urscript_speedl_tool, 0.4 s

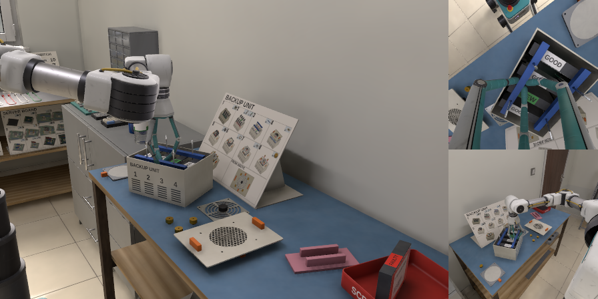R -197 519 1307, -2 100 -4, 49 4 87, 14, tips 0 -17 199, 8 8 197, -8 8 197. Base. Camera 1463, 0 35 94, 100 -1 0

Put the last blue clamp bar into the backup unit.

speedl(in_tool([-0.001, -0.004, -0.064, 0.00, 0.00, 0.00]), a=5)
rq_move(202)
set_thumb([0.000, -0.015, 0.003])
set_index([0.021, 0.011, 0.004])
set_middle([-0.021, 0.010, 0.004])
set_base([0.000, 0.000, 0.000])
